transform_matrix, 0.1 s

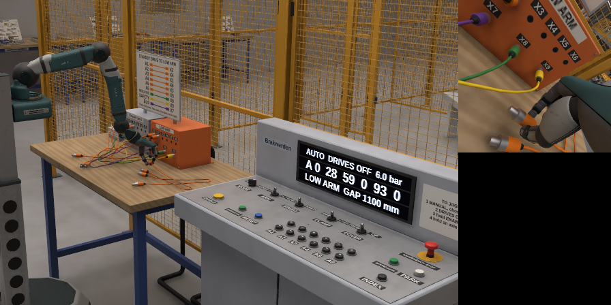R 576 -190 902, 7 -15 -99, 97 -22 11, 6, tips 15 30 124, 16 59 125, 7 44 71. Base. Camera -904 -2778 1824, 58 76 -28, 80 -60 2
matrix: 0.233 0.970 0.075 0.576 0.965 -0.220 -0.145 -0.190 -0.124 0.106 -0.987 0.902; gripper: 0.006; thumb: 0.015 0.030 0.124; index: 0.016 0.059 0.125; middle: 0.007 0.044 0.071
base: 0.000 0.000 0.000

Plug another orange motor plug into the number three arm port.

matrix: 0.411 0.902 0.128 0.541 0.911 -0.409 -0.042 -0.191 0.015 0.134 -0.991 0.932; gripper: 0.000; thumb: 0.016 0.042 0.121; index: 0.018 0.046 0.121; middle: 0.007 0.044 0.068
